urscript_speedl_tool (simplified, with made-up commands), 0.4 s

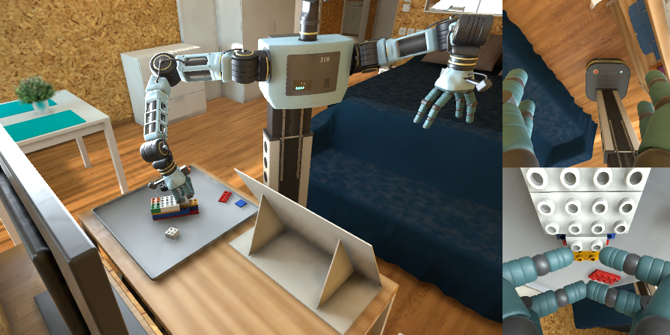R -232 676 909, 37 92 10, -23 -1 97, 20, tips 19 -18 108, 19 18 109, -19 6 108, -19 -6 108. L 513 341 798, 0 100 0, -97 0 -23, 112, tips 19 66 131, 19 -66 131, -19 -66 131, -19 66 131. Base. Camera 733, -1 52 85, 100 2 0

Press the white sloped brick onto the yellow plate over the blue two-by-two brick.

right: speedl(in_tool([0.005, 0.001, 0.021, 0.00, 0.00, 0.00]), a=5)
right: rq_move(243)
right: set_thumb([0.000, 0.002, 0.000])
right: set_index([0.000, -0.010, -0.009])
right: set_middle([0.000, -0.008, -0.008])
right: set_ring([0.000, 0.007, -0.006])
left: speedl(in_tool([0.000, -0.003, 0.001, 0.00, 0.00, 0.00]), a=5)
left: rq_move(0)
left: set_thumb([0.000, 0.000, 0.000])
left: set_index([0.000, 0.000, 0.000])
left: set_middle([0.000, 0.000, 0.000])
left: set_ring([0.000, 0.000, 0.000])
set_base([0.000, 0.000, 0.000])
